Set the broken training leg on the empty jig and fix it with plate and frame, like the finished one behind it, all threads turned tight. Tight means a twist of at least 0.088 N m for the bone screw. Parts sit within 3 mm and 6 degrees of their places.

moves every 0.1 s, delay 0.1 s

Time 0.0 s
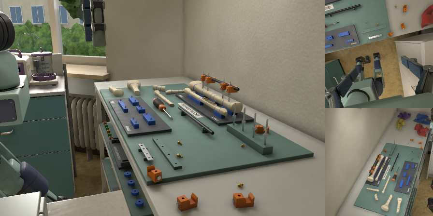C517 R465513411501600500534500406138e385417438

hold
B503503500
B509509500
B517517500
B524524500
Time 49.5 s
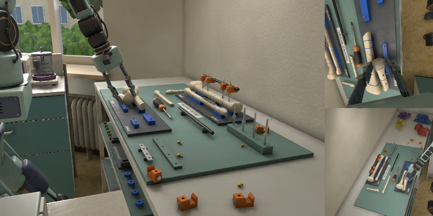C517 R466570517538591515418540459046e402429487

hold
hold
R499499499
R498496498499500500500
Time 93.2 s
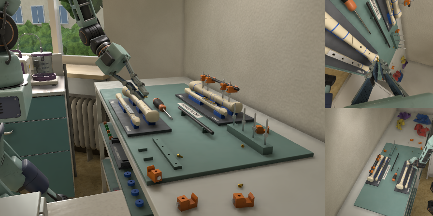C517 R483557478565561454570428504008e415432486

R482500524458477509500
R481501525458480510500
R479503527458483510500
R478509528460486510500
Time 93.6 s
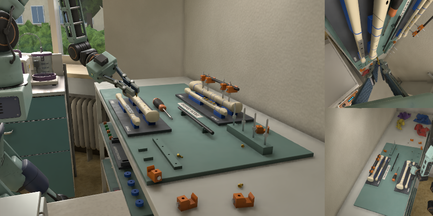C517 R474557488575538446566460564008e413444504

R479514527466490508500
R486515517479494505500
R493514508491497503500
R499509502497499501500
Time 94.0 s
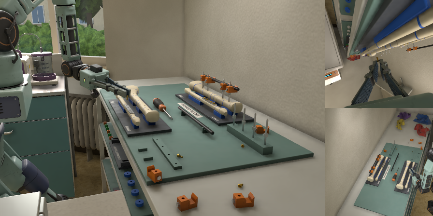C517 R466563498580521443558498581008e409461520

hold
hold
hold
hold
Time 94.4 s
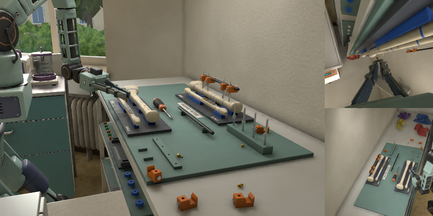C517 R466565498580521443558500582008e409464521

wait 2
R500501500
R500503500
R500504500
R500504500
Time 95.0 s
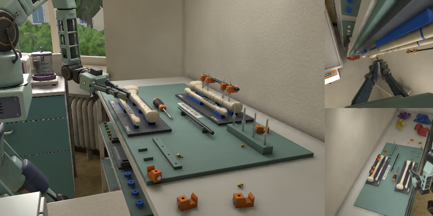C517 R466565498580521443558500581008e409464522

R500504500
R500504499
R500504499
R499503500
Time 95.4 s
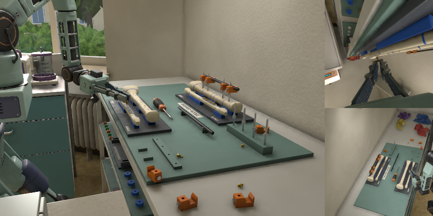C517 R466567498580521443558500581008e409466522

R500502500
R500502500
R500502500
R500502500
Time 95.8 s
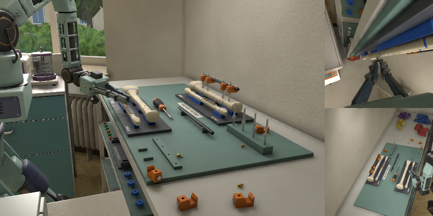C517 R466568498580521443558500581008e409467523

R500502500
hold
R500500500
hold
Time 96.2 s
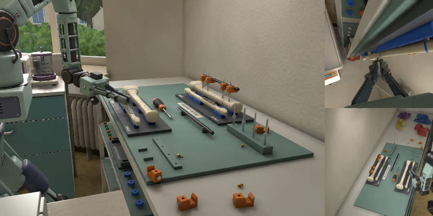C517 R466569498580521443558500581008e409467523

hold
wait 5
R501501501
hold
hold
